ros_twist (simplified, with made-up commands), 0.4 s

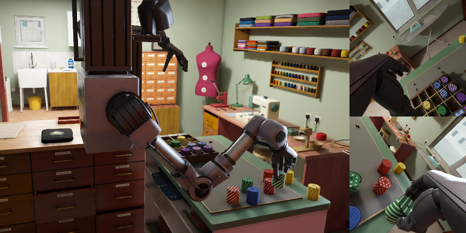R 619 -220 1045, 7 -3 -100, 87 49 5, 37, tips 15 18 124, 23 71 125, 5 69 125, -12 43 55, -28 40 51. L 416 414 1378, 0 0 -100, -100 0 0, 96, tips 15 12 123, 26 -105 124, 5 -106 125, -16 -106 122, -40 -102 103. Base. Camera -176 -1161 1545, 34 91 -24, 94 -35 3

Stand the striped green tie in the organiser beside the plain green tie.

right_twist: {linear: {x: -0.087, y: 0.006, z: 0.003}, angular: {x: -0.03, y: -0.13, z: -0.41}}
right_gripper: {position: 0.022}
right_thumb: {thumb_x: 0.000, thumb_y: 0.000, thumb_z: 0.000}
right_index: {index_x: 0.000, index_y: 0.000, index_z: 0.000}
right_middle: {middle_x: 0.000, middle_y: 0.000, middle_z: 0.000}
right_ring: {ring_x: 0.000, ring_y: 0.000, ring_z: 0.000}
right_little: {little_x: 0.000, little_y: 0.000, little_z: 0.000}
left_twist: {linear: {x: 0.000, y: 0.000, z: 0.000}, angular: {x: 0.00, y: 0.00, z: 0.00}}
left_gripper: {position: 0.096}
left_thumb: {thumb_x: 0.000, thumb_y: 0.000, thumb_z: 0.000}
left_index: {index_x: 0.000, index_y: 0.000, index_z: 0.000}
left_middle: {middle_x: 0.000, middle_y: 0.000, middle_z: 0.000}
left_ring: {ring_x: 0.000, ring_y: 0.000, ring_z: 0.000}
left_little: {little_x: 0.000, little_y: 0.000, little_z: 0.000}
cmd_vel: {linear: {x: 0.000, y: 0.000}, angular: {z: 0.000}}
